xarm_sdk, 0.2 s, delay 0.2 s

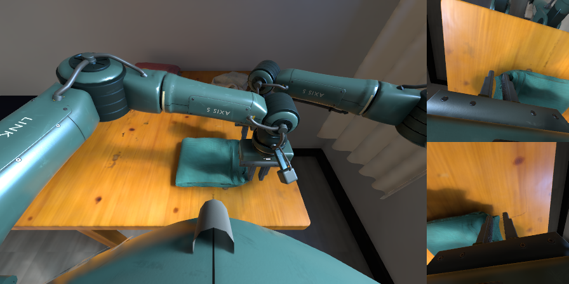R 496 -113 794, 0 2 -100, 2 -100 -2, 22. L 360 -113 794, 0 2 -100, 0 100 2, 18. Base. Head 0 48. Camera 109 1 1207, 67 0 -74, 0 -100 0
right.set_servo_cartesian([495.8, -112.9, 794.2, -178.9, -0.3, 0.9])
right.set_gripper_position(171)
left.set_servo_cartesian([359.9, -113.3, 793.9, 179.1, -0.2, 179.8])
left.set_gripper_position(142)
base.move(0.0, 0.0, 0.0)
head.move(0.0, 48.0)

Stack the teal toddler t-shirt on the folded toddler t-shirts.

right.set_servo_cartesian([497.0, -137.5, 832.3, -179.9, -0.4, 7.4])
left.set_servo_cartesian([361.7, -107.5, 832.3, 179.9, -0.1, 186.4])
base.move(-0.1, -0.1, 0.0)
